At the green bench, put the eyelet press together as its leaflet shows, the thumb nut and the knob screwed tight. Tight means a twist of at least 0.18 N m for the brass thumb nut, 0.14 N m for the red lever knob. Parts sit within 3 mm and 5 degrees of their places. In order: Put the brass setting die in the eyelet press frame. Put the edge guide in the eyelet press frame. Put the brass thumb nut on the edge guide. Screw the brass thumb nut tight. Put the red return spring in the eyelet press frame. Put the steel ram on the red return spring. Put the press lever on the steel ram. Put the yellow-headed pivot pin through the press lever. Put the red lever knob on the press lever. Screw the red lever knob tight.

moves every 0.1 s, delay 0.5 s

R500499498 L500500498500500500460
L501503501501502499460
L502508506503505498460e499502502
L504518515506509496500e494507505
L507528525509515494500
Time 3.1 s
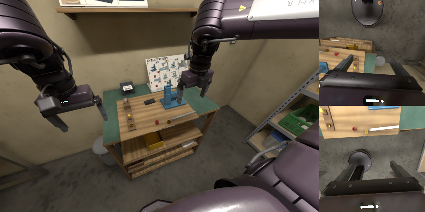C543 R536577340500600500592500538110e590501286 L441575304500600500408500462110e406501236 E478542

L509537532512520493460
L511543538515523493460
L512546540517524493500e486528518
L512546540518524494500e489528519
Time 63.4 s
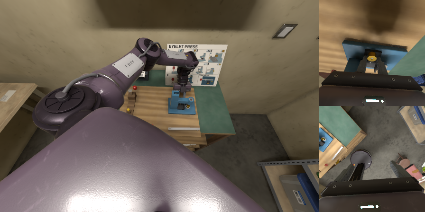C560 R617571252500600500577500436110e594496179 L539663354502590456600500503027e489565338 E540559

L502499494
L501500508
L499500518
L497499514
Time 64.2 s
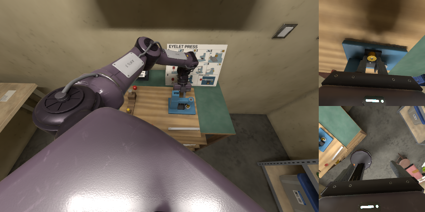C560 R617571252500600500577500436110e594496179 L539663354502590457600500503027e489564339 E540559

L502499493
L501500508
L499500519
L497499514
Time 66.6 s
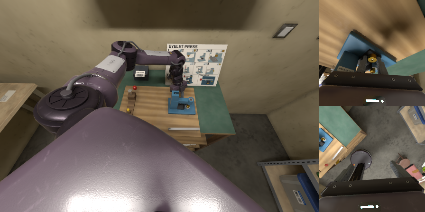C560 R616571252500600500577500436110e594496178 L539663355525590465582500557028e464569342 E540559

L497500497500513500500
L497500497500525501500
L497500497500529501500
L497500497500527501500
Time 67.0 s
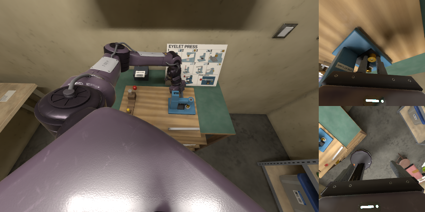C560 R617571252500600500577500436110e594495179 L539662355530590469573499568025e458570342 E540559

L497500498500517500500
L497500498500507500500
hold
hold
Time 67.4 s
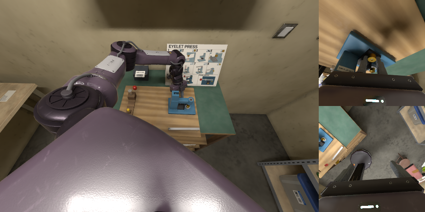C560 R616571252500600500577500436110e594495178 L539662355521590462587500549025e465568342 E540559

L497501498500511500500
L497501497500521500500e538492491
L497501497501524501500
L497501498501523501500
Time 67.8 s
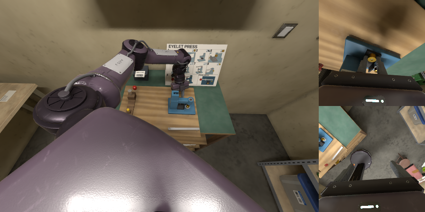C560 R616571252500600500577500436110e594496179 L539662355514590459595500531025e475567342 E540559

L497500498501514500500
hold
L497500499500502500500
hold
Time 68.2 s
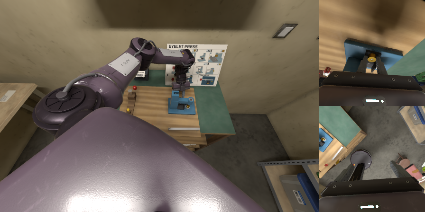C560 R616571252500600500577500436110e594495178 L539662355506590457599499512025e483565340 E540559

hold
L497500499500501500513
hold
hold
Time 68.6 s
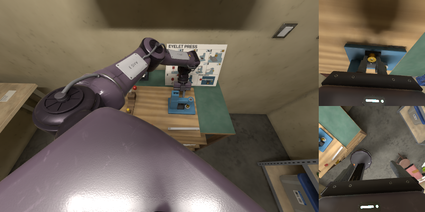C560 R616571252500600500577500436110e594495179 L538662355498590457600500496024e491563337 E540559

hold
hold
L499498498
hold
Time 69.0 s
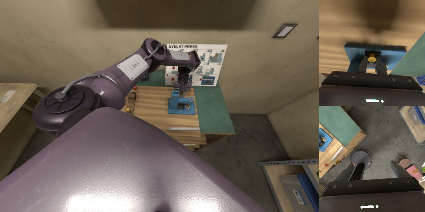C560 R616571252500600500577500436110e594495179 L538662355498590457600500495024e493564337 E540559

hold
hold
hold
L498494503
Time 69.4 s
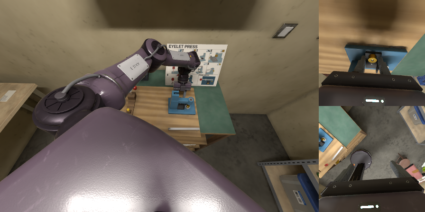C560 R617571252500600500577500436110e594495179 L538663355497590457600500495037e493564336 E540559

L497488508501499500507
L491480512502496502500e498487503
L479476514503492505500e486478510
L460478510505485510500e463476516
L445482502508478514500e443477519
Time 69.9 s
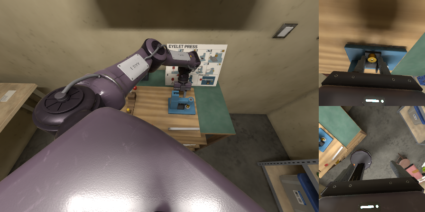C560 R616571252500600500577500436110e594495179 L538662355497590457600500495037e493564336 E540559

L442486491510475515500e437480514
L445489481511474514500e439485506
L451494469511474513500e444493500
L457497459511474512500e452498495
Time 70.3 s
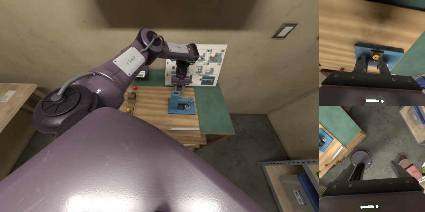C560 R616571252500600500577500436110e593496179 L532654362496592460600506504043e489557339 E540559

L461499454511474512500
L462499454512474511500
L466502451513473510500
L474506447514472509500
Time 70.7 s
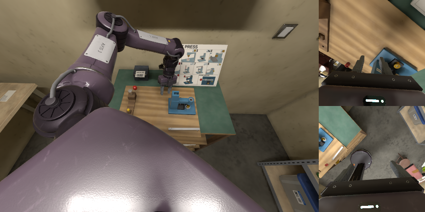C560 R617571252500600500577500436110e594496178 L511649358490595471590521539044e461548344 E540559

L487510445515471508500e513507505
L500514445515472507500e539509511
L507518451512476505500e555507511
L508521461510481504500e556512507
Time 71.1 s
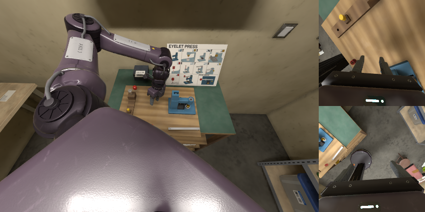C560 R617571252500600500577500436110e594495179 L491648337482597485558523578044e440548342 E540559

L505519477506489502500e537514502
L500516491502496500500e514510500
L498509498
hold
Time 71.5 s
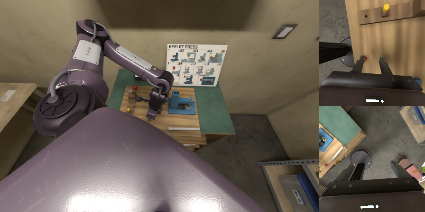C560 R617571252500600500577500436110e595496180 L487653317475597497523509597044e445552343 E540559

L499500500
hold
hold
hold
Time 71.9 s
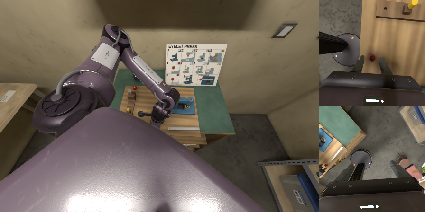C560 R617571252500600500577500436110e594496179 L488662306472596502505500600044e460557345 E540559

L500499500
L501499501
hold
hold
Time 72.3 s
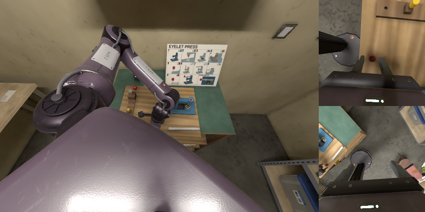C560 R617571252500600500577500436110e594495179 L489662306472596502505500600044e461557345 E540559

L499500499
L499502499
L499505499
L499509500
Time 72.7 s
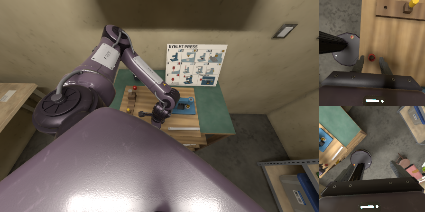C560 R617571252500600500577500436110e594495179 L489662306472596501505500600044e461557345 E540559

L499511500
L499509500
L499506499500500500475
L499504499
L500503499
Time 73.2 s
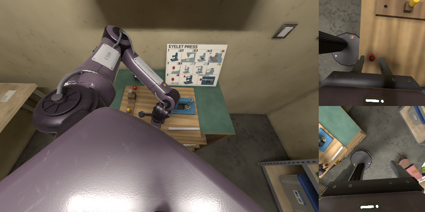C560 R617571252500600500577500436110e594495179 L489663306472596502505500600044e461558345 E540559

hold
hold
hold
hold
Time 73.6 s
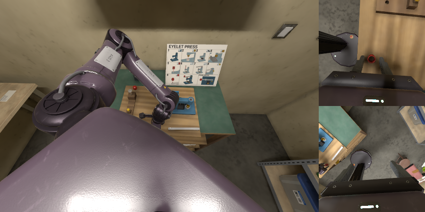C560 R617571252500600500577500436110e594495179 L489667306472596501505500600044e462560344 E540559

hold
L499493500
L500486501
L506478504499505499500
L515471508499512498500e505479501
L528470516499522497500e518468500
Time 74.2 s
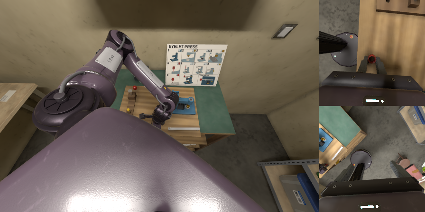C560 R617571252500600500577500436110e594495179 L490668306472596501505500600023e463561344 E540559

L540472522498531496500e523467498
L545472525498534497500e520472497
L546472525499534497500e517477496
L545472525501535497500e516479495
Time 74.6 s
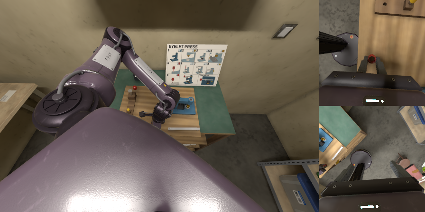C560 R617571252500600500577500436110e594495179 L491663307473596502508501600023e461557345 E540559

L544472525502535498500e517479494
L545472525502535499500e518480493
L546473526503535500500e518481492
L547479527504535500500e520485491
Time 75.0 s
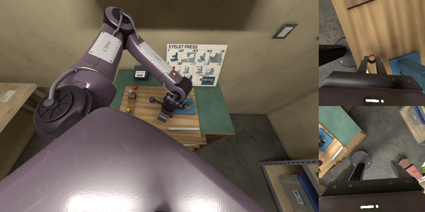C560 R617571252500600500577500436110e594495179 L504651315479598508543502590023e469544344 E540559

L547486526504534501500e522490491
L538498521504528501500e522498492
L526509516503519501500e517508496
L512514508502510500500e510513500
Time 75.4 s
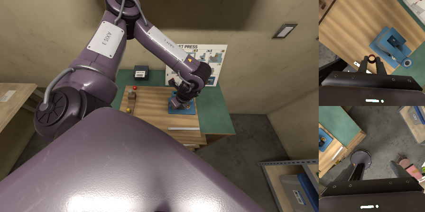C560 R617571252500600500577500436110e594495179 L527638328490598518587500550023e476535342 E540559

L503513502
L498508500
hold
hold
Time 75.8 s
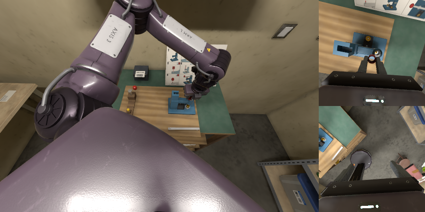C560 R617571252500600500577500436110e594495179 L547632339499597526600500503023e485530338 E540559

hold
hold
hold
hold
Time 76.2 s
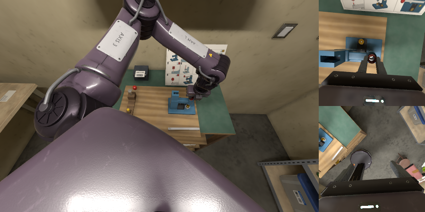C560 R616571252500600500577500436110e594495179 L551637341501596528600500494023e488534338 E540559

L497499499
hold
L498499500
hold
hold
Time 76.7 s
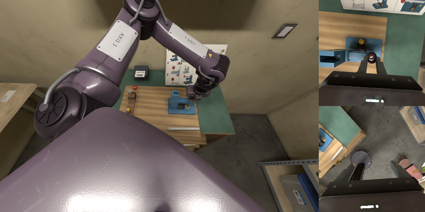C560 R617571252500600500577500436110e594495179 L551637341501596528600500495023e488534338 E540559

hold
L498500500
hold
L498502500
L498503500
L499503500
L499502500
